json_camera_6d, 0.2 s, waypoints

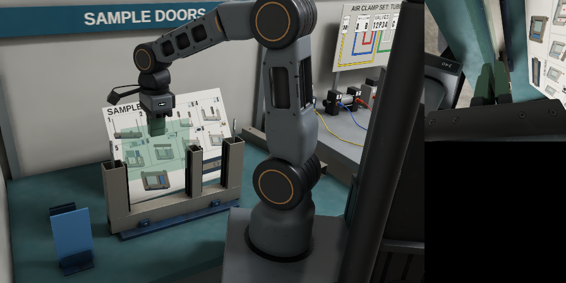R -143 -30 986, -3 90 44, -46 -40 79, 5. Base. Camera 1453, 3 -90 -44
{"arm": {"position": [-0.143, -0.030, 0.986], "rotation": [-0.886, 0.180, -0.427, -0.463, -0.401, 0.790], "gripper": 0.005}, "base": [0.000, 0.000, 0.000]}

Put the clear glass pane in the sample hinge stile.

{"arm": {"position": [-0.144, 0.005, 1.003], "rotation": [-0.886, 0.181, -0.427, -0.462, -0.401, 0.791], "gripper": 0.000}, "base": [0.000, 0.000, 0.000]}
